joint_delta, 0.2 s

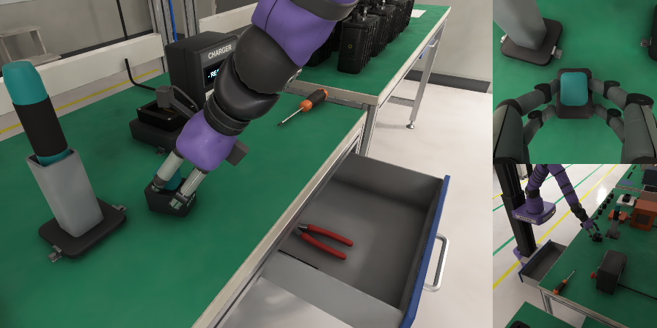R joints 18 37 2 107 75 19 -13, 656 -88 852, 56 18 -81, 31 -95 0, 31, tips 18 -23 147, 18 24 147, -18 31 146, -18 -33 146. Torso joints 477. Camera 337 175 1166, 47 -67 -58, -83 -55 -3

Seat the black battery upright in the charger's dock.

R501500500500500500500482t500505500i500495500m500500501r500500499
